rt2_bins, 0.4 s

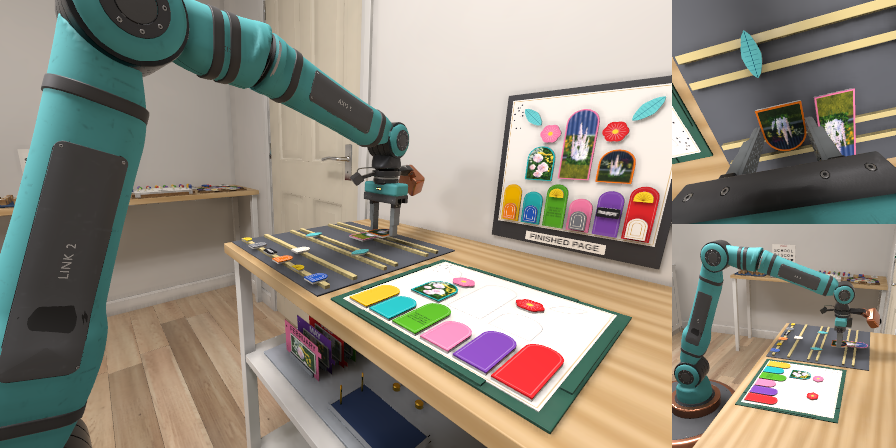R 687 -341 51, 1 1 -100, 57 82 1, 57. Base. Camera -111 -457 249, 93 29 -23, 30 -96 1

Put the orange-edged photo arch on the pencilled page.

0 69 81 130 128 128 128 134 128 128 128
